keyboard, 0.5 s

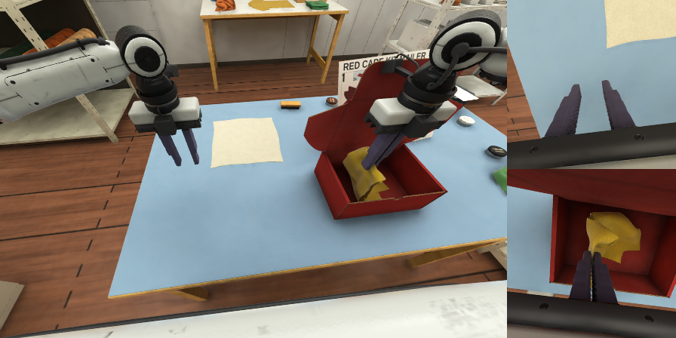R 287 349 294, 0 100 0, 99 0 13, 4. L -179 375 329, 0 100 0, 99 0 14, 36. Base. Head -6 52. Camera 487, 0 78 62, 100 0 0

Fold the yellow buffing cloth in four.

R> d27 r52 w3 x3
